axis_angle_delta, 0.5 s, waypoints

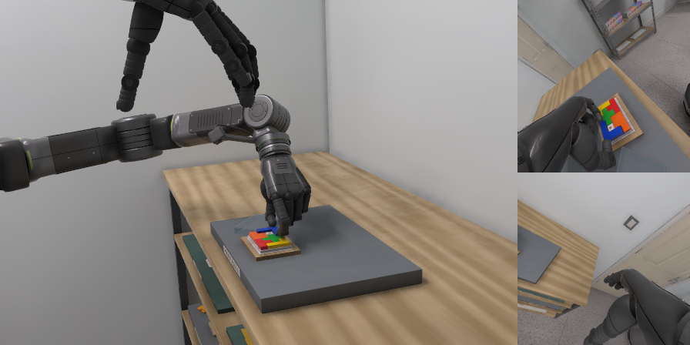R 508 -237 339, 0 0 -100, 100 0 0, 96, tips 15 -12 123, 21 106 124, 4 106 125, -13 107 122, -28 104 102. L 612 171 41, -4 0 -100, -24 97 1, 21, tips 16 -22 107, 18 -70 108, 6 -45 63, -10 -43 56, -22 -42 51. Camera 562 -812 401, 2 97 -24, 100 -4 -6

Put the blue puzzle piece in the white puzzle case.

right position: 0.0 0.0 0.0; rotation: -0.22 -0.97 0.12 0.1
left position: 0.0 0.0 0.0; gripper: 2.2; thumb: 0.0 0.1 0.0; index: 0.0 -0.1 0.0; middle: 0.0 0.0 0.0; ring: 0.0 0.1 0.0; little: 0.1 0.1 0.1
